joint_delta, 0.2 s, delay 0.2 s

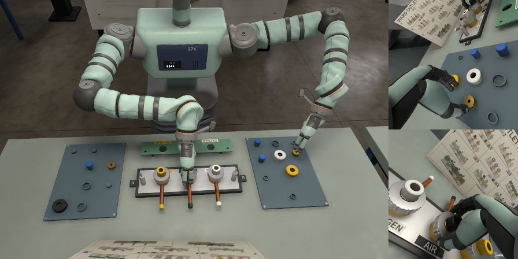R joints 96 34 -76 99 87 -108 129, 545 0 53, 0 0 -100, 99 -15 0, 45, tips 12 9 104, 20 67 105, 5 67 105. L joints 73 110 -75 115 127 -42 -11, 457 385 66, 0 0 -100, -82 57 0, 38, tips 13 -14 105, 20 -65 106, 6 -64 105. Torso joints 198. Base. Camera 988 -31 771, -65 7 -75, 7 100 2

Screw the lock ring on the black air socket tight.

R564445439424636393738485t505526495i499489498m500489498 L500499500500500500500500t500500500m500500500 B500500500
